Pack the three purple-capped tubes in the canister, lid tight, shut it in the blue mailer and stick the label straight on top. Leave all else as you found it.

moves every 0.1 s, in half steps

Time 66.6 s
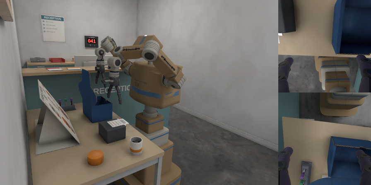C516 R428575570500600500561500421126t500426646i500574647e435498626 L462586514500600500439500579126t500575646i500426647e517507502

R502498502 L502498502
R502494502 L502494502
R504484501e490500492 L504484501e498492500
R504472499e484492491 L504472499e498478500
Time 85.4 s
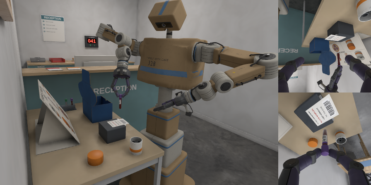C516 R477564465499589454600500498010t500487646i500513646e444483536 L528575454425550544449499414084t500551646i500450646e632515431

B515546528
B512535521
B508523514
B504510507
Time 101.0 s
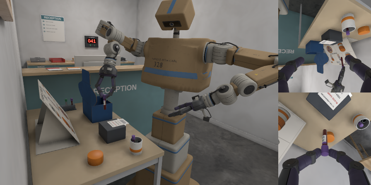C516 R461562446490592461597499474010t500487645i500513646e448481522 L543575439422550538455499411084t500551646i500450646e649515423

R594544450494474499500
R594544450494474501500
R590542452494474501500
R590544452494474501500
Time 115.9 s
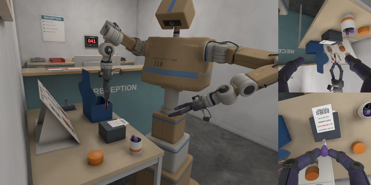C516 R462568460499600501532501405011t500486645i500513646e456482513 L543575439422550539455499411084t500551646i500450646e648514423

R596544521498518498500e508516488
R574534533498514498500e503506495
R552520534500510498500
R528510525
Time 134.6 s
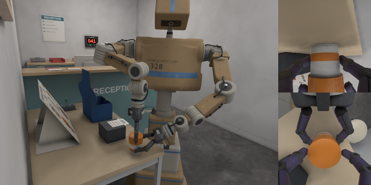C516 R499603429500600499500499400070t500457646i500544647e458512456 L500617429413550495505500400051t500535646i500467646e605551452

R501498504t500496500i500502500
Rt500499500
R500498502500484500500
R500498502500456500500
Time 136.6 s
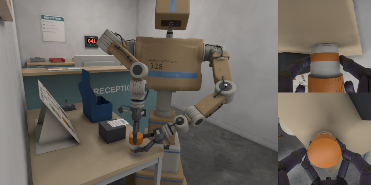C516 R499603429500600500501500600074t500455646i500545647e464499455 L500617429413550495505500400051t500535646i500467646e605551452

R500494502500388500500e502502500
R501496504500386500500e502504500
R501498504500386500500e498506498
R500498502498386500500e502504500
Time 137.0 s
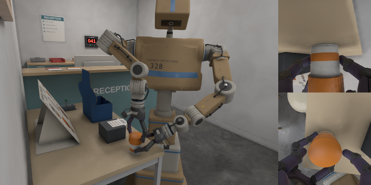C516 R499603429500600500429500570074t500455646i500545647e464499455 L500617429413550495505500400051t500535646i500467646e605551452

R498498502498390500500e502500500
R500496502498388500500e500502500
R500496502500400500500
R501498504500420502500e506502499
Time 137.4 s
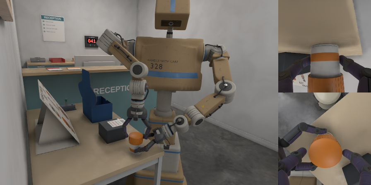C516 R499603429500600500400500504074t500455646i500545647e464498455 L500617429413550495505500400051t500535646i500467646e605551452

R500496502500448500500
R500496502500476500500
R498498502
hold
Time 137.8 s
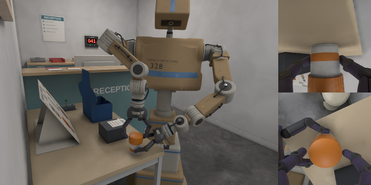C516 R499603429500600500401500487074t500455646i500545647e465498455 L500617429413550495505500400051t500535646i500467646e605551452

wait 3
R500498502
hold
hold
R500498502
hold
Rt500505500i500495500
hold
Rt500505500i500495500
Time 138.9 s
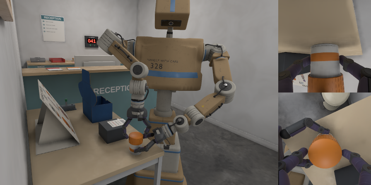C516 R499603429500600500401500488069t500457646i500543647e465498455 L500617429413550495505500400051t500535646i500467646e605551452

Rt500505500i500495500
Rt500505500i500495500
Ri500494500
Rt500513498i500480497
Rt500522495i500466491
R500498502500504500500t500525494i500463489
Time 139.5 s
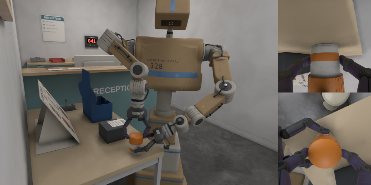C516 R499603429500600500401500488059t500462646i500538647e465498455 L500617429413550495505500400051t500535646i500467646e605551452

R500498502500528500500t500526494i500463489
R500496502500556500500t500524494i500466490
R500496502500582500500t500522495i500468491
R501498504500600500500t500520495i500470492
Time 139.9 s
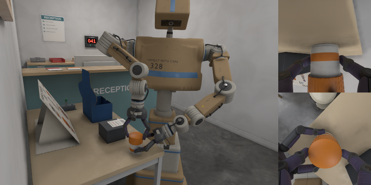C516 R499603429500600500405500531059t500463646i500538647e463501455 L500617429413550495505500400051t500535646i500467646e605551452

R501498504500606500500t500519496i500471493
R501498504500608500500i500472493
R500498502500606500500
R500498502500608500500
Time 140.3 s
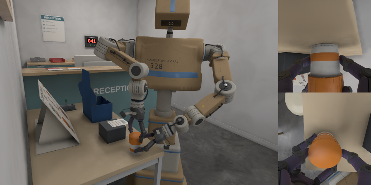C516 R499603429501600500453500588059t500462646i500538647e460506456 L500617429413550495505500400051t500535646i500467646e605551452

R500498502500608500500
R501496504500610500500
R501498504500610500500e500512500
R501498504500610500500
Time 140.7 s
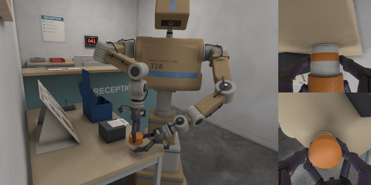C516 R499603429500600499527500596059t500462646i500538647e459510456 L500617429413550495505500400051t500535646i500467646e605551452

R503496504500608500500e506498499
R502498502500610500500
R500498502500608500500e509494496
R501498504502610500500
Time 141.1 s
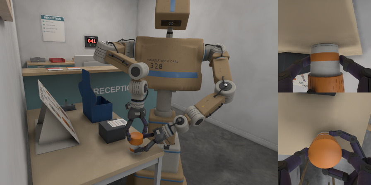C516 R499603429500600499586501550059t500462646i500538647e459510456 L500617429413550495505500400051t500535646i500467646e605551452

R500498502500608500500e506498499
R500498502500610498500
R500496502500606498500e500496500
R500498502500608498500
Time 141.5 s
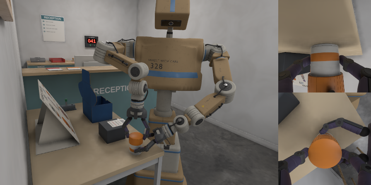C516 R499603429500600499597500476059t500462646i500538647e459510456 L500617429413550495505500400051t500535646i500467646e605551452

R502498502500608500500e504498501
R503498504500604500500
R500496502500586500500e504498499
R500498502500566498500e504494497
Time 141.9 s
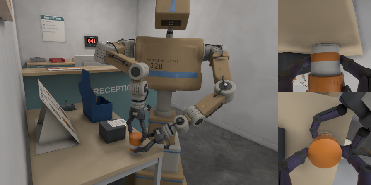C516 R499603429500600500562500422059t500462646i500538647e459511456 L500617429413550496504500400051t500536646i500468646e605551452

R500498502500538500500
Li500519496
R496498503500504500500 Lt500485497i500518496
Li500517497
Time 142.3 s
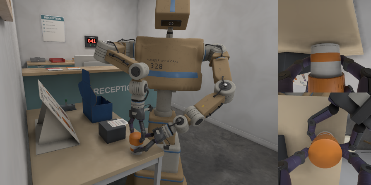C516 R499603429501600500553499415059t500463646i500539647e459510456 L500617430413550497504500400051t500536646i500469646e604551452

hold
R498498502 Lt500489498i500513498
Lt500496500i500504500
Lt500501500i500499500
Lt500503500i500497500
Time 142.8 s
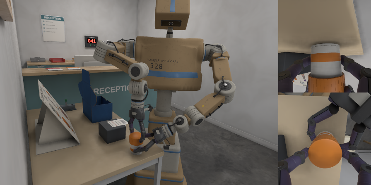C516 R499603429501600500553499415059t500463646i500539647e459510456 L500617429413550496504500400053t500537647i500468646e604551452

Lt500505500i500495500
Lt500510499i500487500
Lt500507499i500489500
Lt500503500
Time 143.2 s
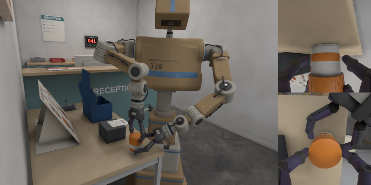C516 R499604429500600500553500415059t500463646i500538647e459510456 L500617429413550496505500400069t500545646i500459646e605551452

Li500498500
Lt500499500
R500494502 L504494501
R501480504 L523484503
R501462504 L546470505
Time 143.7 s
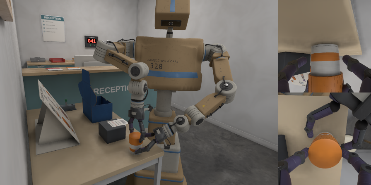C516 R499603429500600500553500415059t500463646i500538647e459509456 L502616429413550495505500400074t500545646i500455646e607550452

R502442502 L566452500501502496500
R500432502500496500500e501440504 L572436493500502490500
R492432500500472500500e501432506 L565422478498504482500
R483438497500448500500 L558410467499508474500
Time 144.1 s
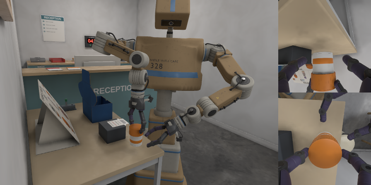C516 R498590429500600499559499419059t500463646i500538647e457498457 L515604427417556495505499400074t500545646i500455646e622540446

R483446497500430500500 L551406461500510469500
R487448499500422500500 L551402459499510467500
R498448502500418502500 L551404461499508465500
R511448506500420502500 L553402460499508465500
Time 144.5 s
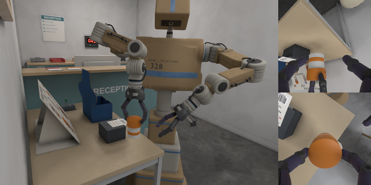C516 R496580428500600499591499460059t500463646i500538647e456489459 L526586419431572498499497400074t500545646i500455646e625519439

R529446510500420500500 L551404461499510467500e473386489
R540446514500420500500 L551404461499510467500
R551446518500420500500 L551406459501510467500
R558448523500420502500e552456512 L551406459501510465500
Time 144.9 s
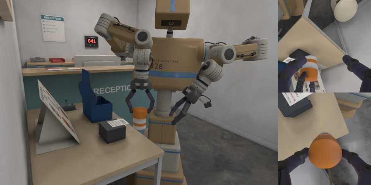C516 R503570430500600499599500515059t500463646i500538647e462481460 L537568410448585501492497400073t500545646i500455646e620497438

R557452527500424502500e550456514 L549406461501510467500
R547458529500428500500e540462514 L546410466502508469500
R530466524500442500500 L537424472501508473500
R512480518502458500500 L525444481500506480500
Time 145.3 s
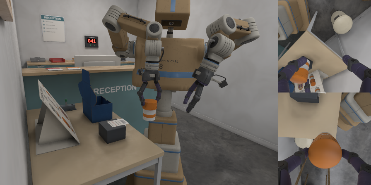C516 R513562435500600499580501560059t500463646i500538647e470472463 L547552402466594505485500401073t500545646i500455646e607481442

R504488509502478500500 L512466489
R501494504
hold
R501498504500500500500
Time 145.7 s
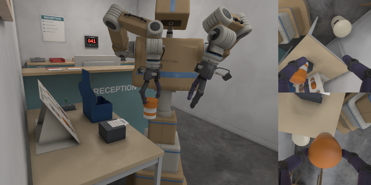C516 R514560436500600500573500568059t500463646i500538647e470471464 L549548400471595505484500401073t500545646i500455646e601478444

hold
hold
L499498506
L500498508
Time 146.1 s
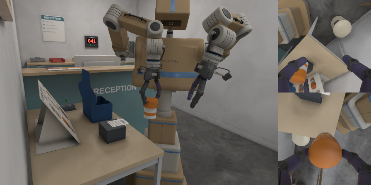C516 R514561436500600500573500568059t500463646i500538647e470471464 L548548400471596505484500401073t500545646i500455646e601478444

R498498502
hold
R499496504
R499496504
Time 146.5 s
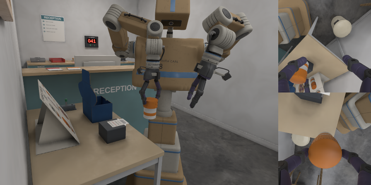C516 R514561436500600500573500568059t500463646i500538647e470471464 L548548401471596505484500401073t500545646i500455646e602478444

B499499498
B496496491
B492493480
B488489468
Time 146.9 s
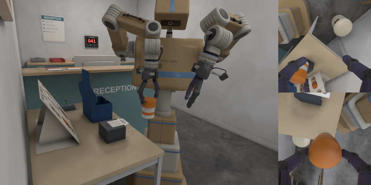C516 R511561438500600500575500566059t500463646i500538647e467471467 L545548402471595506482500402073t500545646i500455646e599478445

B484485456
B480482447
B476480438
B473477431
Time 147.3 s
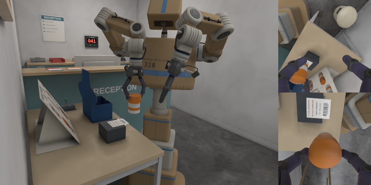C516 R492561453500600500584500555059t500463646i500538647e454471488 L521548412472596510468500405073t500545646i500455646e581478446

B470475424
B467473419
B467473418
B467472416
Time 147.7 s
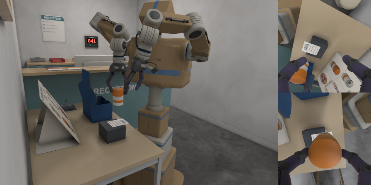C516 R469561481500600500594500535059t500463646i500538647e439471524 L488548435475596516447500415073t500545646i500455646e554478455

B467473417
B467474419
B469475423
B472476428
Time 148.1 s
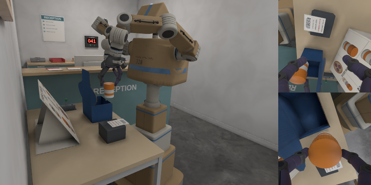C516 R453561514500600500599500513059t500463646i500538647e434471562 L461548465479596521429500429073t500545646i500455646e529478469

B474478433
B477481442
B482484453
B486487463
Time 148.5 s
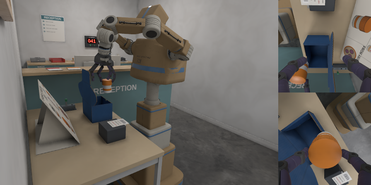C516 R446560540500600500600500496059t500463646i500538647e435471590 L445548491483596524418500442073t500545646i500455646e513478483

B490491473
B494495485
hold
hold
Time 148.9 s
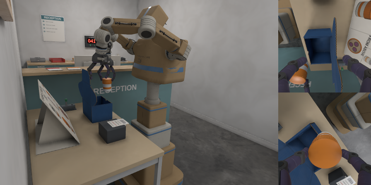C516 R444561548500600500600500490059t500463646i500538647e436471599 L441548499485596525415500447073t500545646i500455646e509478488

hold
hold
hold
hold
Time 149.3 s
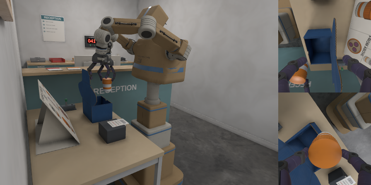C516 R445561548500600500600500490059t500463646i500538647e436471599 L441548498484596525416500447073t500545646i500455646e509478487

hold
hold
R483508489500530500500 L503518483t500488500i500513500
R464520473500562500500 L502540463
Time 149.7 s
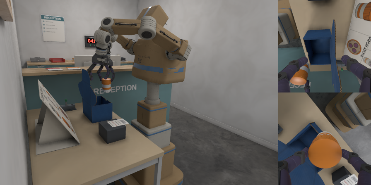C516 R442562546500600500597500478059t500463646i500538647e436472598 L441550496484596525416500446062t500539646i500461646e509479487

R447532460500590500500 L500562443t500488500i500512500
R441540453500602500500 L500570434t500488500i500512500
R447556460500594502500 L500562443t500488500i500511500
R459572470498574502500 L502544459t500488500i500511500
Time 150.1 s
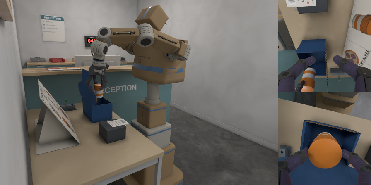C516 R431572537501600501564500423059t500463646i500538647e437484590 L440564483485595526415501447033t500524646i500475646e507488485

R478586484498544502500 L504522481t500499500i500501500
R493592495 L505506497498500500500t500493498i500510498
R502590502 Lt500496500i500504500
R501584504
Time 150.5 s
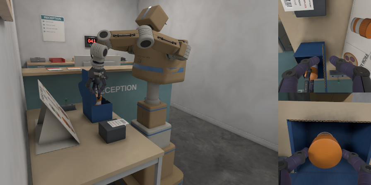C516 R429591536501600501553500415059t500463646i500538647e437498586 L440565482485596525415500447019t500518645i500482646e506490485

R503566504 Lt500499500i500503500
R503546504 Lt500489496i500516494
R503534504 Lt500497499i500504499
R503528504 Lt500493498i500509497
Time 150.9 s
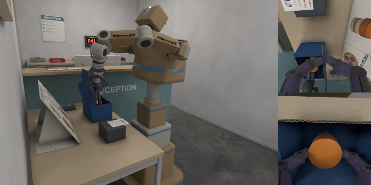C516 R429601536500600501554500416059t500463646i500538647e437506584 L440565482485596525415500447005t500512644i500490643e506490485

R501516504 Lt500507503i500492504
Lt500506502i500493503
hold
hold
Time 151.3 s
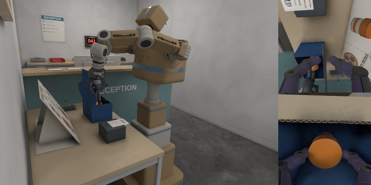C516 R429603536500600500554500416059t500463646i500538647e437508584 L440565482485596525415500447017t500517646i500484646e506490485

hold
hold
L503498505
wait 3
Rt500510499i500485498
Rt500501500i500499500
Rt500498500i500502500
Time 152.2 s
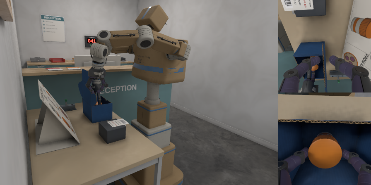C516 R429603536500600500554500416062t500461646i500540647e437508584 L440565482485596525415500447017t500517646i500483646e506490485

Rt500496500i500504500
Rt500492500i500507500
hold
Rt500496500i500503500
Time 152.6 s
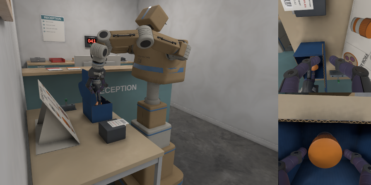C516 R428603536500600500554500416075t500454646i500546647e437508584 L440565482485596525415500447017t500517646i500483646e506490485

hold
R503486504e503488495
R503468504
R503446504500502500500
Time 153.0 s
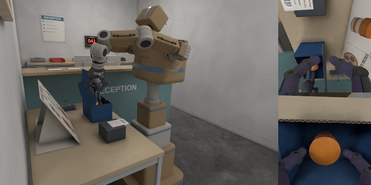C516 R429599536500600500554500416076t500454646i500546647e437505584 L440565482485596525415500447017t500517646i500483646e506490485

R501428504
R503428504
R503442504
R503462504
